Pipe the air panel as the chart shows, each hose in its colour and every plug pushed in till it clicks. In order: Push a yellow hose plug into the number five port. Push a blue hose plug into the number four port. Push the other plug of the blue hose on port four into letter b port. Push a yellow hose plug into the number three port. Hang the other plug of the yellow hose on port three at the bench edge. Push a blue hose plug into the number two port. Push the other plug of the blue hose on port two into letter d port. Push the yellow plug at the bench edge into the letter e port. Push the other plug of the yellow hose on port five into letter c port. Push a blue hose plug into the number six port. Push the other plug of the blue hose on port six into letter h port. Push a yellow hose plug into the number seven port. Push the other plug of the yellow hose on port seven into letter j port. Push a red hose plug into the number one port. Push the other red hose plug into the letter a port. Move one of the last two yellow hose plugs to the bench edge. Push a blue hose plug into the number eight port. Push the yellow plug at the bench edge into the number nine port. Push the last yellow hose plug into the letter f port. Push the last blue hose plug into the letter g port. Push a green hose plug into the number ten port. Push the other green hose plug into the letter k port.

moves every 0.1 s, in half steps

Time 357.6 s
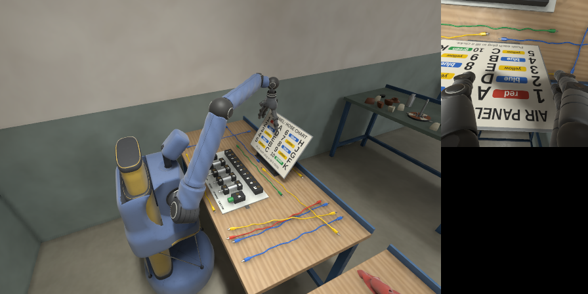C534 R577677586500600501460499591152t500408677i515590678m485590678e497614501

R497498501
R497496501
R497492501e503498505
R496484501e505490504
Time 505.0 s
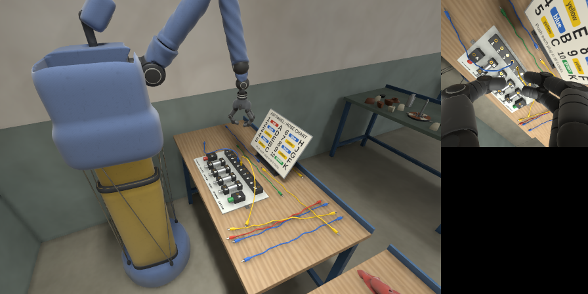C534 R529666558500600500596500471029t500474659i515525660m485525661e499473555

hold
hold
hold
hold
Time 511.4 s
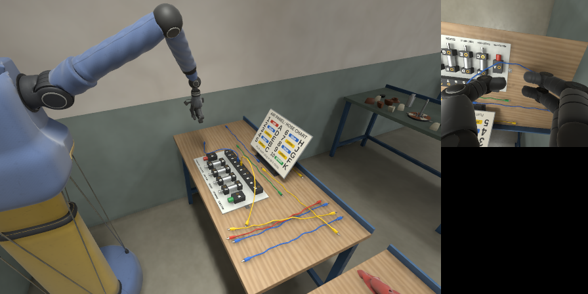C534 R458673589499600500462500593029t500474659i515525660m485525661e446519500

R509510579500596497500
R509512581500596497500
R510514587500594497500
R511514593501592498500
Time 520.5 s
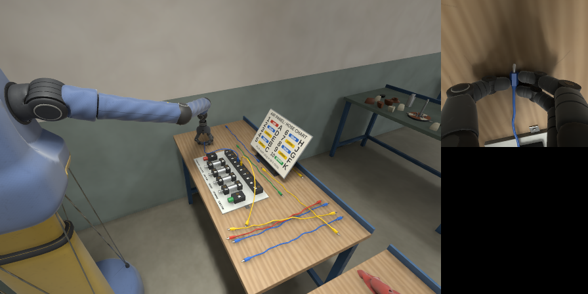C534 R461746623500600500600500502010t500482659i515515660m485513660e442628520

R498500496t500499500i500501500m500495500
Rt500501499i500499499m500499499
Rt500504498i500497498m500497498
Ri500496499
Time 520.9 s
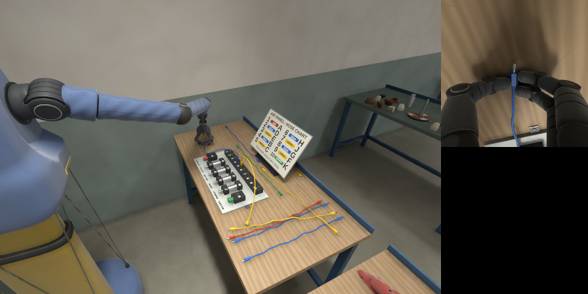C534 R462747623500600500600500502009t500482658i515515659m485512660e442628520

Rt500505498i500496499
Rt500503499i500497499m500498499
hold
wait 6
R498496496
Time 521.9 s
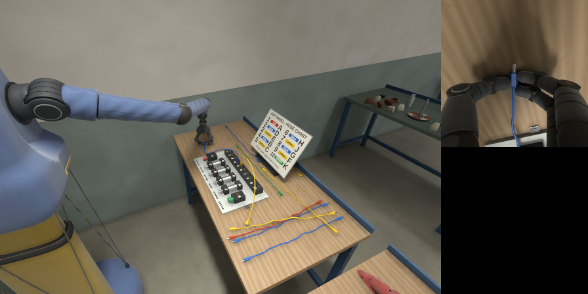C534 R461746623500600500600500502009t500482658i515514659m485512660e442628520

R498492496
R498486496
R498478496
R498478496
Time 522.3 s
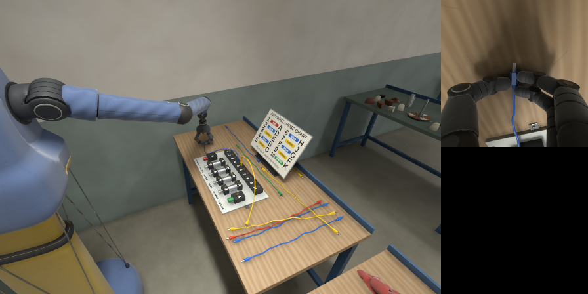C534 R461744623500600500600500502006t500483658i515513659m485511659e443627520

Rt500503499i500498500m500498499
Rm500497499
Rt500504498i500497499
Rt500504498i500496498m500496498
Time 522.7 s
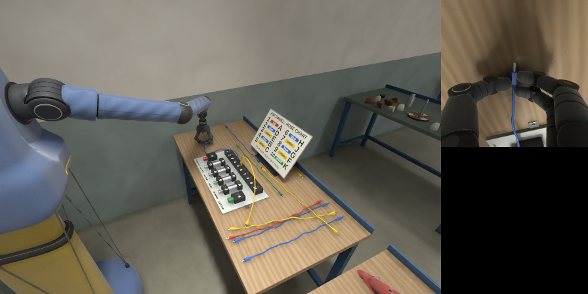C534 R461744623500600500600500502006t500484658i515513660m485511660e443626520

R500484497t500505498i500495498m500495498
R497466498500496500500
R494444495500488500500t500506497i500495498m500495498
R487426490500478500500t500507496i500494497m500494497
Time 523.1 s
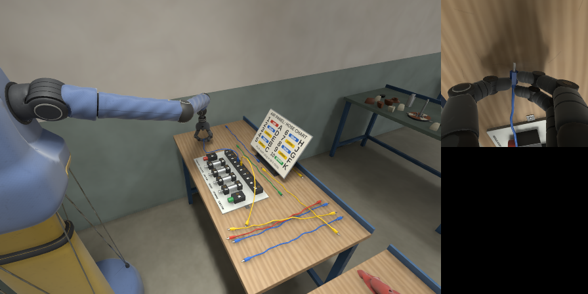C534 R461736623500600500600500508005t500484658i515513660m485510660e445623519

R479418475500468500500e531442484
R463424453499458502500e542422470
R452442431499448502500t500508496i500493497m500493497e548408456
R443466417500442503500e544408454
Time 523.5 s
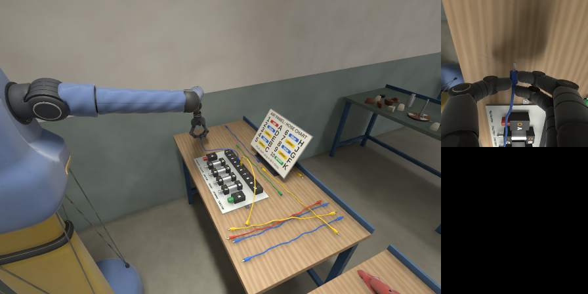C534 R454724615501600500594499534005t500484658i515513660m485510660e455606511

R442490408499436504500t500509495i500492496m500492496e535410459
R442508406499434504500
R447518406499434504500
R451526405498432503500
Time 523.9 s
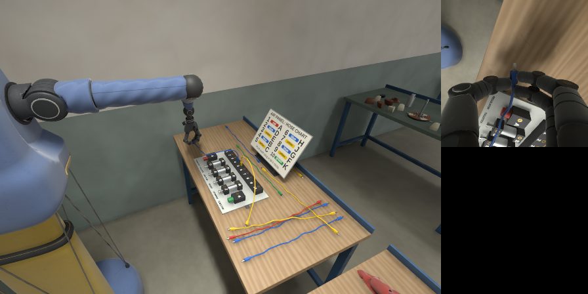C534 R442725597501600500569499573005t500484659i515512660m485510660e461585503

R453530404498432503500
R453534404499434504500
R452540406500438503500
R448548408500440503500
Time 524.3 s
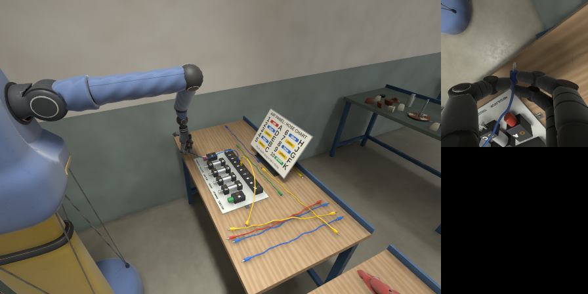C534 R431734576501600500523500597005t500484659i515512660m485510660e462573501

R445552418500446503500
R446550439500458503500
R450546457499472502500
R456534478500484500500
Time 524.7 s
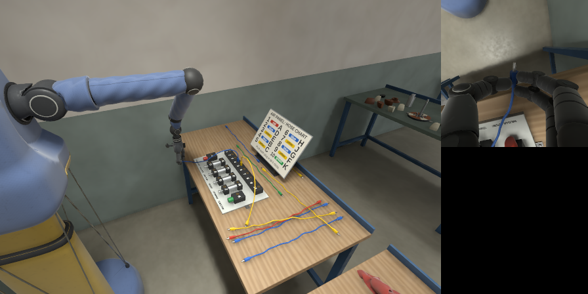C534 R422743565500600500497500600005t500484659i515512660m485510660e462578501

R467522489500494500500
R484508495
hold
hold
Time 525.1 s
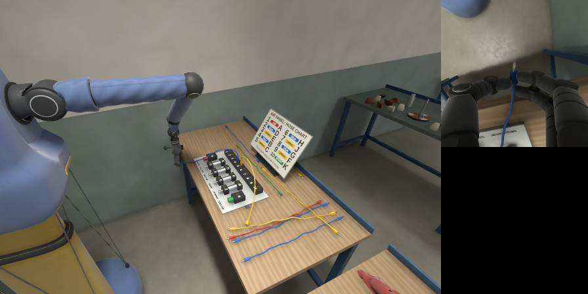C534 R418747564500600500494500600005t500484659i515512660m485510660e462582501

hold
hold
R498498499
hold
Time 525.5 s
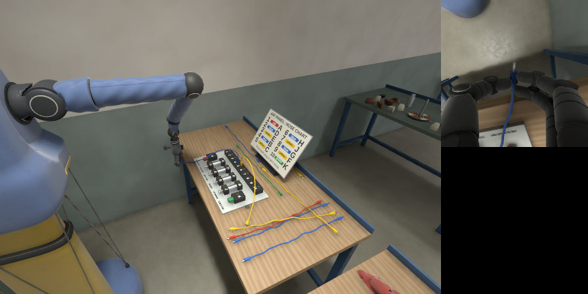C534 R418747564500600500495500600005t500484659i515512660m485510660e462582501

R498498499
R498498499
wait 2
Rt500510495i500492496
Rt500506496i500496497m500496497
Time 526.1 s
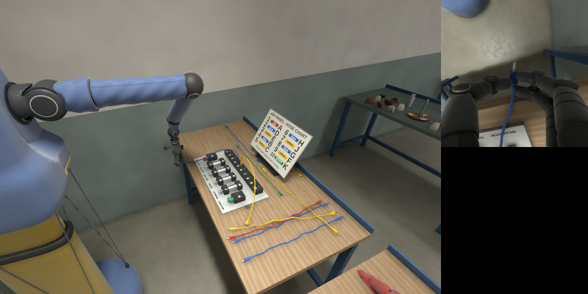C534 R418747564500600500495500600005t500484659i515512660m485510660e462583501

Rt500497499i500504499m500506499
Rt500490500i500512500m500514500
Rt500488501i500513500m500516500
hold
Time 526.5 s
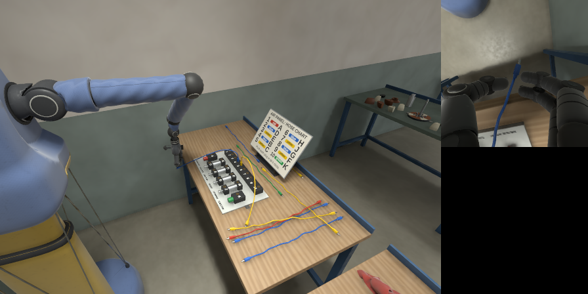C534 R418747564500600500495500600023t500476658i515522660m485521660e462583501

Rt500497500i500504500m500505500
hold
hold
hold
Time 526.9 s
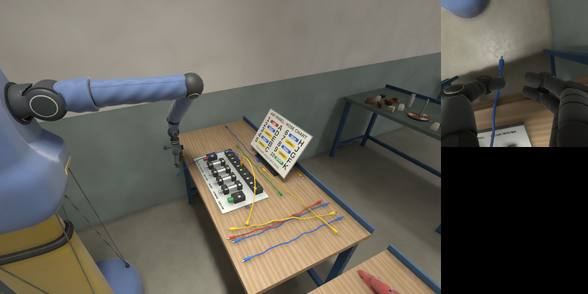C534 R418747564500600500495500600030t500473658i515526660m485526660e462583501

hold
hold
hold
hold
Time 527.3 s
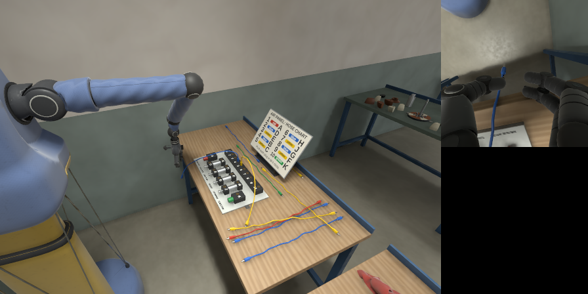C534 R418747564500600500495500600030t500473658i515526660m485526660e462583501

hold
hold
R498496499
R500488500
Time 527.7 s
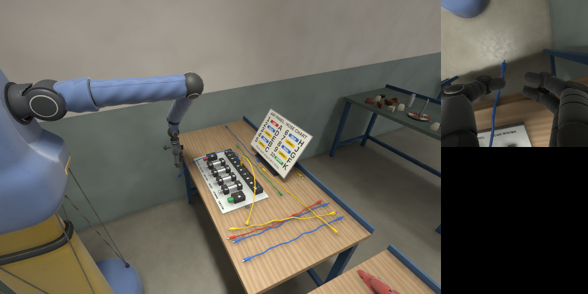C534 R418747564500600500495500600030t500473658i515526660m485526660e462583501

R499476502
R504462511
R511456522
R519462533
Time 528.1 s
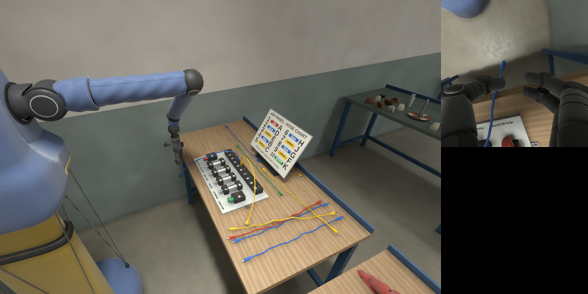C534 R419742566500600500495500600030t500473658i515526660m485526660e462578501

R525474536
R526486531
R521492522
R513496510
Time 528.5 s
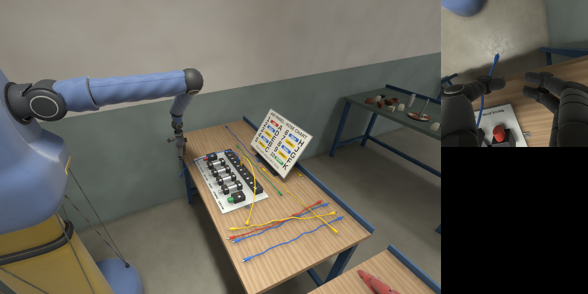C534 R424738573499600500495500600030t500473658i515526660m485526660e462578501

hold
hold
hold
hold
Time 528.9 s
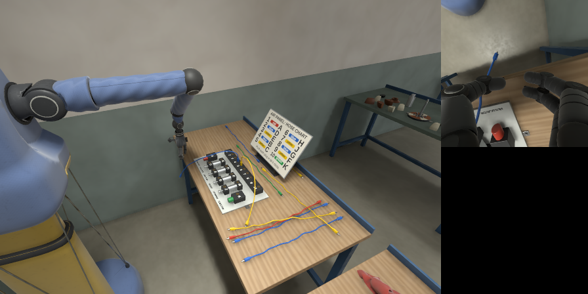C534 R425738574500600500495500600030t500473658i515526660m485526660e462578501

R498496499
hold
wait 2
R487500482503500500500
R473504466
